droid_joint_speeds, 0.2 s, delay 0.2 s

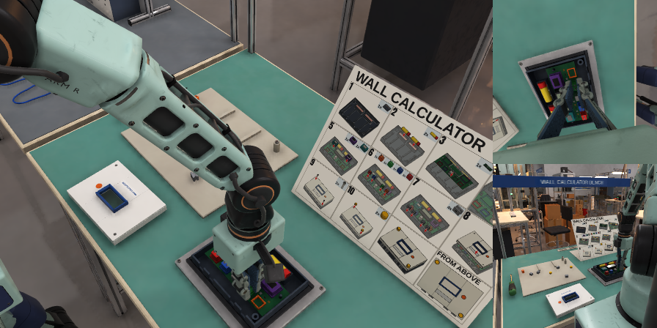R joints 49 40 16 109 -18 34 -111, 404 -277 52, 0 0 -100, -100 0 0, 11. Torso joints 425. Base. Camera 140 -582 790, 44 52 -73, 76 -65 0

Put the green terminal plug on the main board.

[0.00, 0.00, 0.00, 0.00, 0.00, 0.00, 0.00, 0.81, 0.001, 0.000, 0.000, 0.00]
